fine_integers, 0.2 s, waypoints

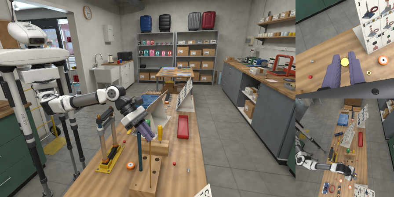R 1061 126 331, 68 16 -72, 25 -97 2, 15. Base. Camera 1414 -251 685, -65 68 -35, 73 68 -3
106106,12645,33124,-28137,-3698,-11479,1472,0,0,0

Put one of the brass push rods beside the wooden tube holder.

106100,12628,32950,-28148,-3720,-11497,0,-27,6,4
